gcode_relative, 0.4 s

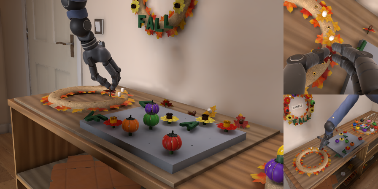R 838 87 114, 50 -5 -87, 28 -94 22, 4, tips 0 -14 176, 15 11 178, -15 14 178. Camera 21 -818 372, 72 65 -24, 67 -74 3

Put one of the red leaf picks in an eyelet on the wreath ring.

G91 G1 X-24.2 Y1.8 Z-4.7 A-1.7 B2.4 C2.7 S1.7
M100 (thumb) 0.0 1.5 0.3
